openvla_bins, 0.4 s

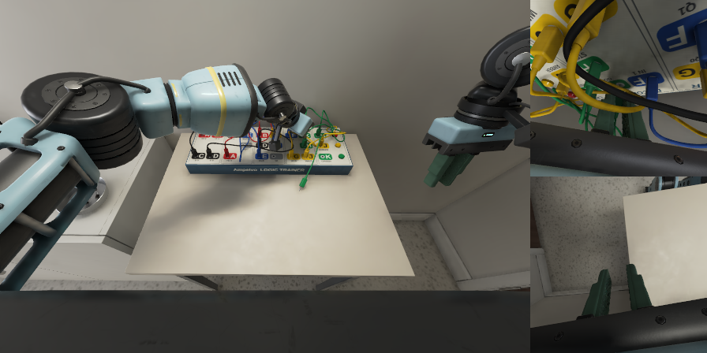R 350 5 374, 4 80 60, -100 8 -5, 22. L 116 -147 591, 46 8 88, -70 -57 42, 11. Base. Head 0 54. Camera 1264, 0 -59 -81

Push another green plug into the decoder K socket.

128 128 128 128 128 128 50 129 135 139 127 127 129 0 128 128 128 128 128
